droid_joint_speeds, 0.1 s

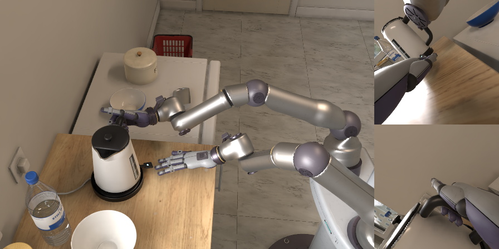R joints 1 60 58 -46 -29 111, 864 -185 1073, 55 84 1, 84 -55 1, 0, tips 71 105 87, 23 35 79, 5 30 75, -11 30 74. L joints -35 58 98 -119 42 131, 617 -146 868, 31 -2 -95, -95 8 -31, 33, tips 61 -114 81, 33 -159 106, 5 -170 111, -22 -160 106. Camera 724 759 2115, -8 -68 -73, -99 12 0

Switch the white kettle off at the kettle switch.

[0.00, 0.00, 0.00, 0.00, 0.00, -0.01, 1.00, 0.000, 0.000, 0.000, 0.000, 0.000, 0.000, 0.000, 0.000, 0.000, 0.000, -0.007, -0.013, 0.05, 0.12, -0.29, 0.11, -0.10, -0.21, 0.68, 0.000, 0.000, 0.000, 0.000, 0.000, 0.000, 0.000, 0.000, 0.000, 0.000, 0.000, 0.000]
